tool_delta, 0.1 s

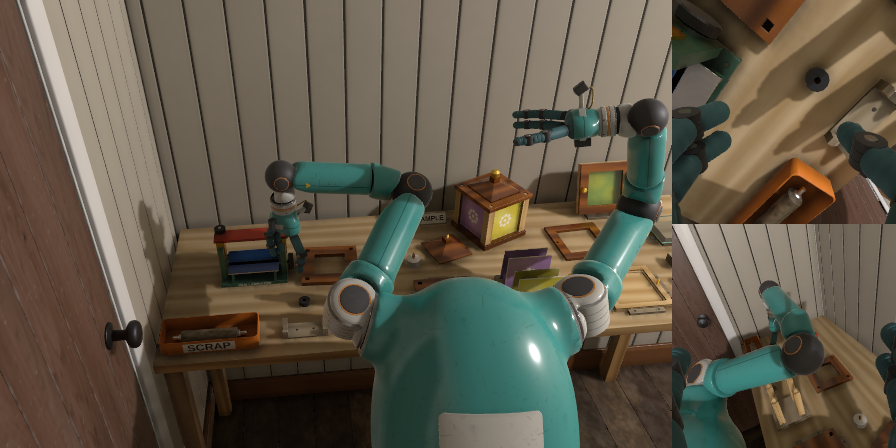R 359 584 1136, -96 19 21, 24 16 96, 126, tips 0 -75 146, 12 74 147, -12 74 147. L -143 944 1188, 0 100 1, 65 1 -76, 74, tips 0 46 146, 12 -45 147, -12 -45 147. Base. Camera 1878, -2 58 81, 100 3 0

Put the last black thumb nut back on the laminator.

R500500500 L507522541499500461501t500500500i500500500m500500500
